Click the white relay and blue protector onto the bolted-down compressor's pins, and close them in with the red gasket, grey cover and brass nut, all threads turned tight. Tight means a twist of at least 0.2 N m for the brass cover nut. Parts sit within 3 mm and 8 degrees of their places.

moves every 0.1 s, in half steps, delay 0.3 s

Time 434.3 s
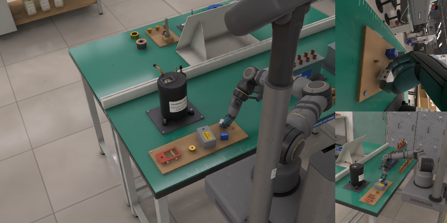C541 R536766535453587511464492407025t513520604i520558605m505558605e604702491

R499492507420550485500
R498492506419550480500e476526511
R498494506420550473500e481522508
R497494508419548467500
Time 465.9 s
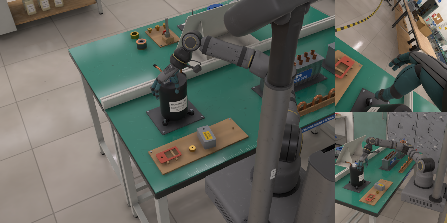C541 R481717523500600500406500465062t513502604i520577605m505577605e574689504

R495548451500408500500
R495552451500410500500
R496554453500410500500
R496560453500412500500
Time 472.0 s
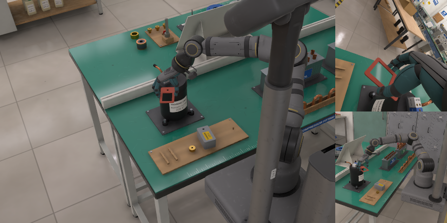C541 R481716525500600500401500511048t513509605i520570605m506570605e578662493

R509468583502584501500e435468472
R509476586502574501500
R507490585500560500500
R508502575500540500500
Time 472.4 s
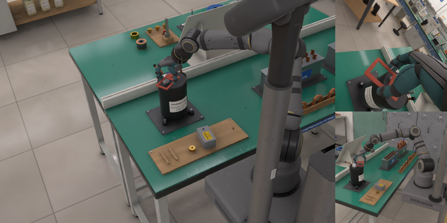C541 R482709538501600499421501562048t513509605i520570605m506570605e570648483

R506512561500522500500
R506512538501510498500
hold
hold
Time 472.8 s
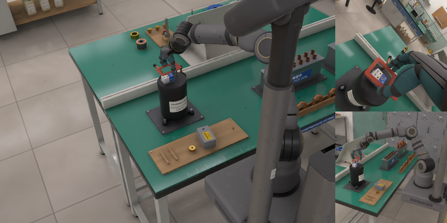C541 R483706552500600500451500587048t513509605i520570605m506570605e560649483

hold
hold
hold
R502502501499500502500t499507499i499496500m500497500
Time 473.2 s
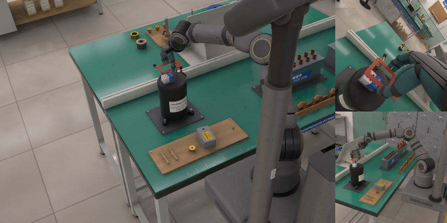C541 R484708557500600500455500589048t513509605i520570605m506570605e558651485

R502504501
R502506501
R500508500t500506500
R500510500t501506500
R500512500i500497500
R502512501
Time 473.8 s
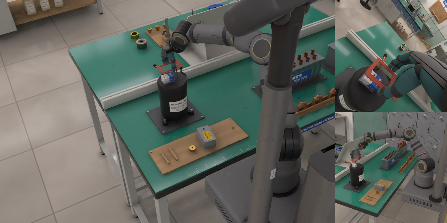C541 R484709557500600500454500589048t512509604i520570605m506570605e559651486

R502514501
R500522500
R500530500
R500536500
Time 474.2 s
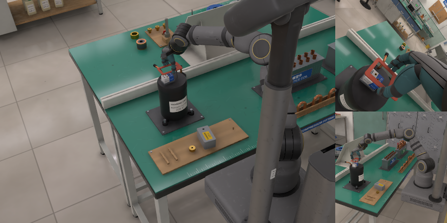C541 R484711557500600500454500589049t512509604i520570605m506570605e558652486

R502536501
R502532501
R503528500
R501520498
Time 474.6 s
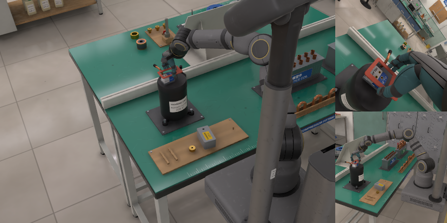C541 R484716557500600500454500589049t512509604i520570605m506570605e558652487

R500512500
R500508500
R502508501
R502508501
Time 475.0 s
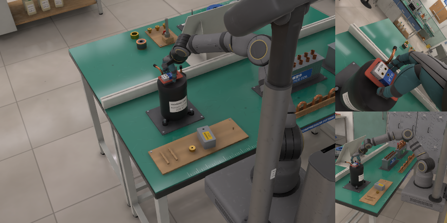C541 R484721557500600500455500589049t513509604i520570605m506570605e557653487

R502506501
R500504500
hold
hold
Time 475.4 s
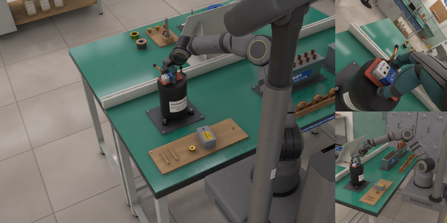C541 R484723557500600500454500589049t513509604i520570605m506570605e557654488

Rt500505500i500498500m500498500
Rt500502500i500499500m500499500
Rt500499500i500501500m500501500
Rt500499500i500502500m500502500
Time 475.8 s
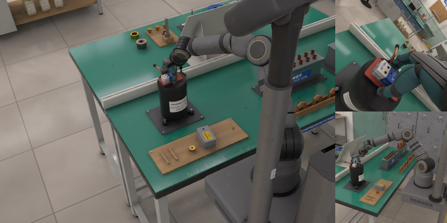C541 R484723557500600500455500589049t513509604i520570605m505570605e557654488

Rt500498500i500502500m500503500
Rt500498500i500503500m500503500
Rt500495500i500505500m500506500
Rm500507500
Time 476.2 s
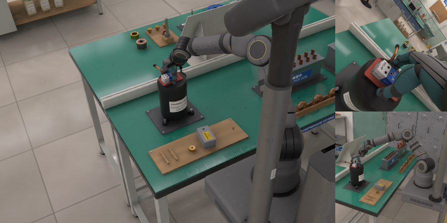C541 R484723557500600500455500589051t512507604i520571605m505571605e557654488

Rm500506500
Ri500503500m500504500
hold
hold
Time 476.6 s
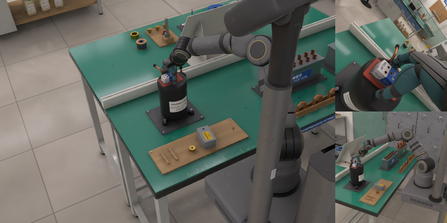C541 R484723557500600500455500589060t512503605i520575606m505577605e557654488

Ri501502499
Ri501502499
Rm500500501
Rm500499501
R500496500i501503500
R500480500499498502500m500498500
R502456497497496500500
R510430487494486498500e529492495
R523416474490474497500t500501500i500499500m500498500
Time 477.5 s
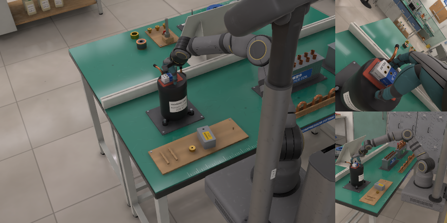C541 R484723557500600500455500589063t512502604i520577605m506578606e557654488

R541424451484460498500t500504500i500497500
R557446430478450498500t500501500m500499500
R564478418473442499500
R567506415472438501500e588526505
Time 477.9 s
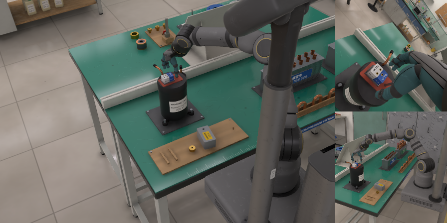C541 R486711554501600495446504584062t512502604i520578605m505576606e561652487

R563530420469434504500
R559546424467432507500
R554560431464432510500
R551570435465434513500
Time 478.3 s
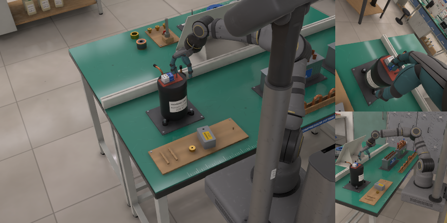C541 R498708539506598482421516559060t512503604i520576605m505576606e576652485

R546582442463436514500
R541592448465440516500
R533602455465442518500
R528610461468448518500e498608539
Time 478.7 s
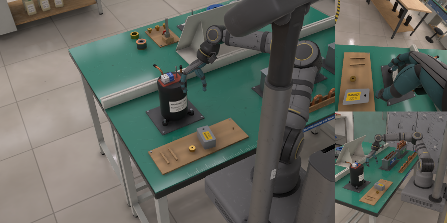C541 R508718527511593465403518518060t512503604i520576605m505576606e588664490

R521610470472456516500
R516606480477466513500
R510590487485478509500
R506570492
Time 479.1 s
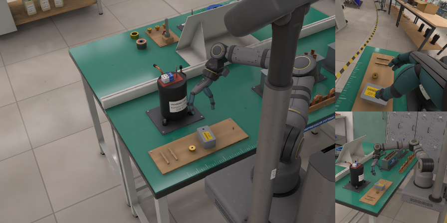C541 R514736519516586451402507482060t512503604i520576605m505576606e590681497

R502542497
R500518500500500500500
hold
hold
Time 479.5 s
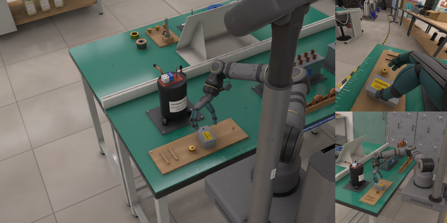C541 R516751516518582446405500469060t512503604i520576605m505576606e587694501

hold
R500510500
R501524498
R501536498
R502540501
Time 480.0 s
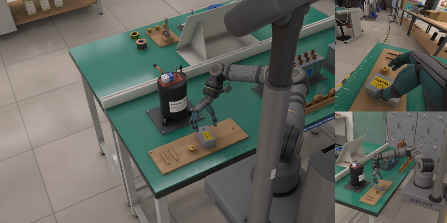C541 R516753516518582446405500469060t512503604i520576605m505576606e587695501

R502538501
R500534500t500502500i500498500m500498500
R500526500t500504500i499497500
R500518500t500502500i500498500
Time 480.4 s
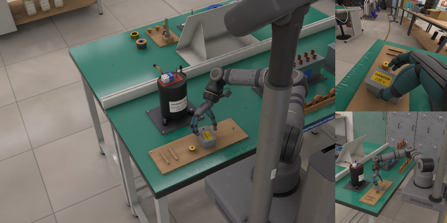C541 R516759516518582446405500469060t512503604i520576605m505576606e586697501

Re500514500
Rt500499500
R500500500499500502500
hold
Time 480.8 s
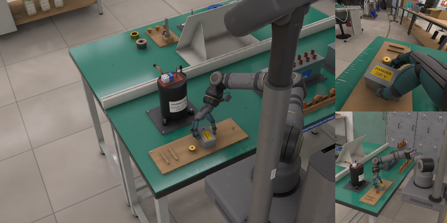C541 R516763516518582446405500469055t513506604i520573605m505574606e585700502

hold
Rt500503500i500497500m500497500
Rt500505500i500494500m500495500
Rm500495500
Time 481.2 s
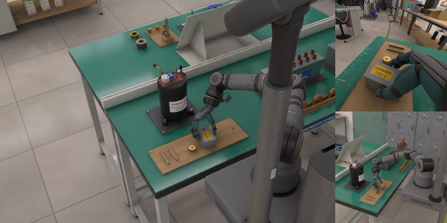C541 R516764516517582445405499469056t512505605i520573605m505574606e585702501

Rt500505500i500495500m500495500
Rt500504500i500495500m500494500
Rt500499500i499500500m500494500
Rt500503500i499499500m500499499
Rt501508500i499498500m500498499
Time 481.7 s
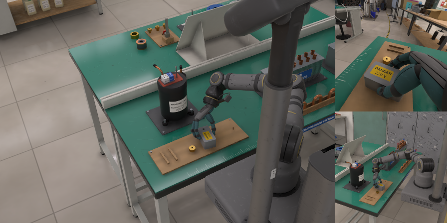C541 R516764516517582445405499469047t513509605i520568605m505569606e585702501

Rt501514499i500495500m500497499
Rt501512499
Rt500512499i500493500m500494499
Ri499493499
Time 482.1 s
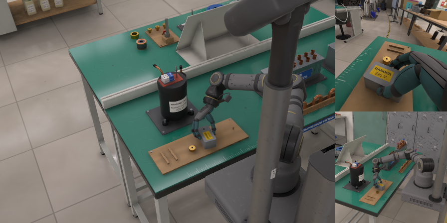C541 R516764516517582445405499469045t513509605i520567605m505567605e585702501

hold
hold
R502478501
R500454503503504500500
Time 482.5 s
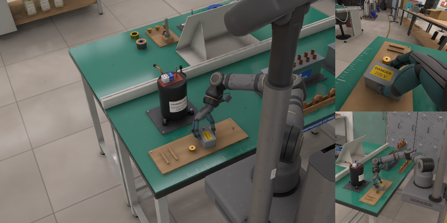C541 R516764516517582445405499469044t512511605i520566605m506567606e585702501

R497424508506512499500
R493406512508524499500
R488394519511538499500
R483388525514548498500e546428467
R481388531514558498500
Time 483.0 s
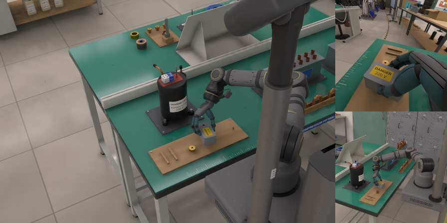C541 R515757516516583446404500471044t512510605i520566605m506567606e587697501

R477392536513564500500
R474400540510568503500
R471406543506568505500
R467410548502570507500
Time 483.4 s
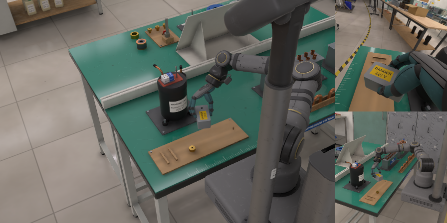C541 R512738521503587451400502498044t512510605i520566605m506567606e595684496

R465414551499570507500
R462420559497570508500
R456424562494566511500
R449430572491562511500
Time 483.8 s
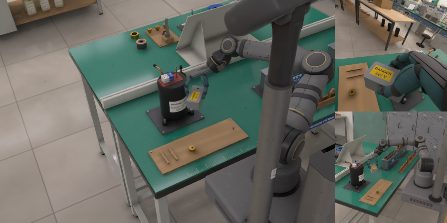C541 R506720528482589458408500539044t512510605i520566605m506567606e598671489

R444440578489558511500e439462503
R441458581489548511500e432480518
R443476580490538510500e432496528
R451496569492524507500
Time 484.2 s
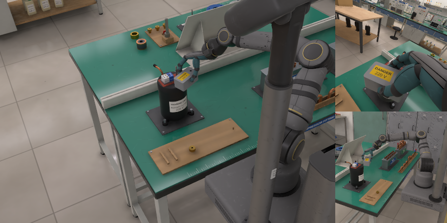C541 R498707540462586467432498573044t512510605i520566605m506567606e592659484

R462508554498514503500t502512499
R477510533
R490506515
hold
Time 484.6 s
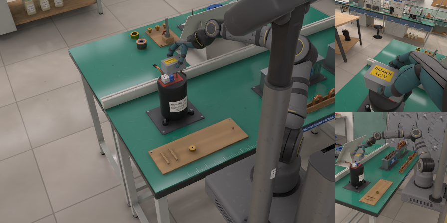C541 R487701553449582472452500588044t512510605i520566605m506567606e580657488

hold
hold
hold
R500502500500498500500t500511499i500495500
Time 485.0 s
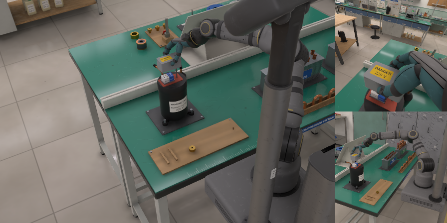C541 R484702558448581474454500589044t513510605i520566605m506567606e576659491

R500504500501496498500t500510499m499496499
R500510500t500509499
R500518500i500495499m500496499
R500526500t500508499
R500534500i500496499
R503534500m500497499
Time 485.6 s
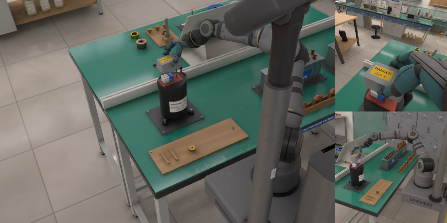C541 R484703558449582473453500588044t513510605i520567606m505567606e576659491

R502532501
R502526501
R500520500
R500514500t501508499
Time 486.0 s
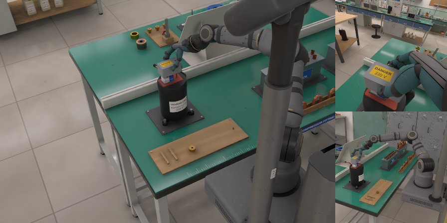C541 R484708557449582473453500588044t512510605i520566605m505567605e577661492

R500512500
R500512500
R500514500
R500516500
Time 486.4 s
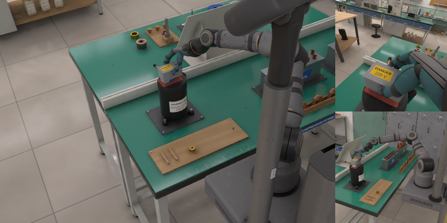C541 R484713557449582473453500588044t512510605i520567605m505567605e577662493

R500516500
R500514500
R502510501
R502506501
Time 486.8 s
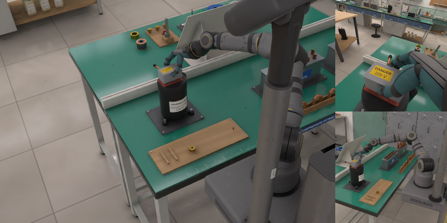C541 R484715558449582473453500588044t513510604i520567605m505567605e577663494

hold
hold
Rt500506500i500497500m500498500
R500500500t500502500i500499500m500499500
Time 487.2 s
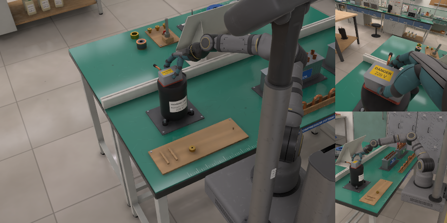C541 R484717558449582473453500588044t513510604i520567605m505567605e577664494

Rt500499500i500501500m500501500
Rt500499500i500501500m500501500
Rt500498500i500502500m500502500
Rt500498500i500503500m500503500
Rt500495500i500506500m500506500
Rt500495500i500506500m500506500
Ri500505500m500505500
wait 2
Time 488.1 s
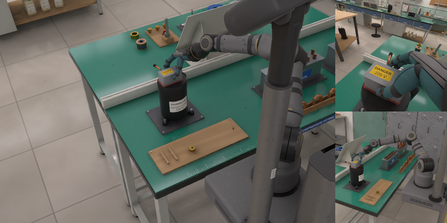C541 R484718558449582473453500588052t513506604i520571605m506571605e577664494

hold
R501478498
R503456492
R512438469
R519440436t500504500i500496500m500497500
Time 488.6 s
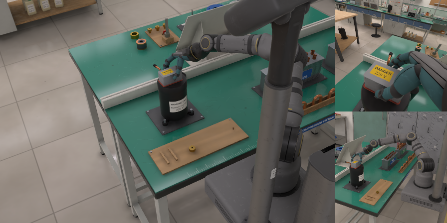C541 R484717558449582473453500588060t513503604i520575605m506576605e577664494

R530468404503498500500t500509500i500491500m500492500
R535506380507494495500t500502500i500499500m500497500e552446421
R538540374513488487500t500506500i499497500m500497500e544454425
R535560378520480480500t500502500i500497500m500498500e527458430
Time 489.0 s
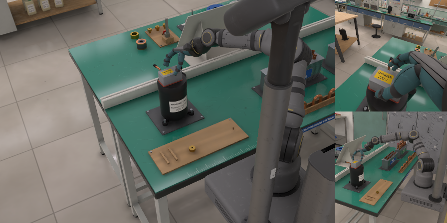C541 R486709553449582474453499588059t513503604i520575605m506575605e579657489

R529572388527472473500t500504500i500495500m500495500
R527580397529468469500t500504500i500495500m500495500
R524586407529466467500t500504500i500496500m500495500
R521590415529464467500t500502500i500499500m500499500
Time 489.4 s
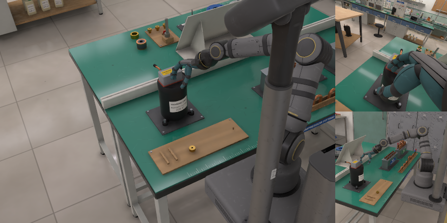C541 R493713532456587478448496585048t513510605i520569605m506570605e587648476

R518596425524466466500t500506499i500497499m500497499
R513600434522468466500t499500500i500499500m500499500
R511598447517472472500t500504500i500498500m500497500
R507592462514478478500t500499500i500500501m500500501e405500512
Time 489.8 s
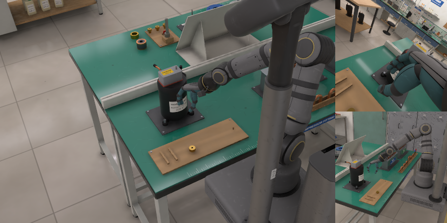C541 R498728515477597488431492572039t513513605i520565605m506565605e582641467

R506582477510484485500e425512528
R507572488506492489500m500501500e443520537
R505552494
hold
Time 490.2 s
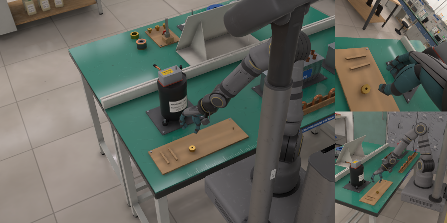C541 R501746505495600497418498557034t513516604i520563605m506563605e565637466

R502508501501500498500
hold
hold
R500502500
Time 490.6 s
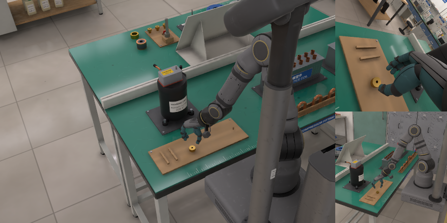C541 R502756503500600500416500554036t513515604i520563606m506564605e557640471

R500512500
R500524500
R502536501
R502540501
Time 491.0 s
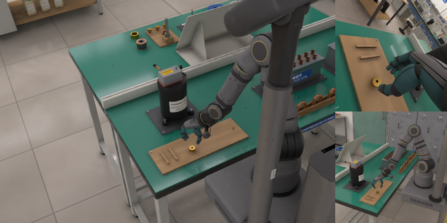C541 R502756503500600500416500554036t513515604i520563606m506564605e556640471

R502540501
R502534501t500502501i500498500m500498500
R500526500t500504500i500497499
R500518500t500502500i500499500
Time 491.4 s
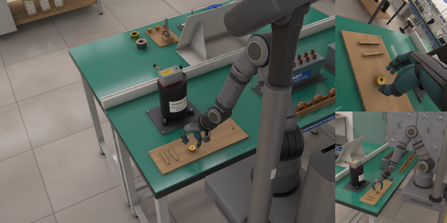C541 R502762503500600500416500554036t513515604i520563606m506564605e554644475

hold
Ri500501500
hold
hold
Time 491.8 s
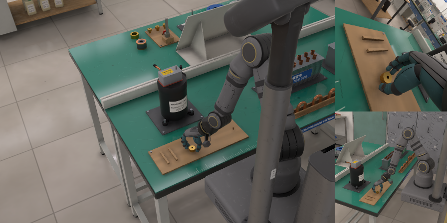C541 R502767503500600500416500554031t513518604i520561605m506562605e551647480

Rt500504500i500495500m500495500
hold
Rt500504500i500495500m500495500
Rt500504500i500495500m500495500
Rt500504500i500495500m500495500
Ri500495500m500495500
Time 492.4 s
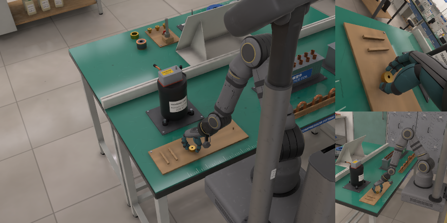C541 R502768503500600500416500554026t513520604i520559605m506558605e551648480

Rt500501500i500499500m500499500
Rt500505498i499498499m500498498
Rt500510498i499497499m500496498
Rt501512497i499496499m499495498
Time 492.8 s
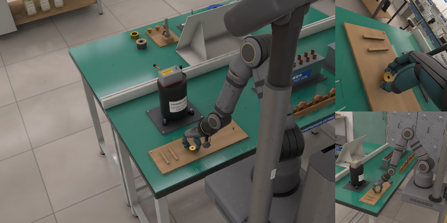C541 R502768503500600500416500554020t513522605i520554606m506554606e551648480

hold
Ri499494498m500494498
hold
Rm500494498
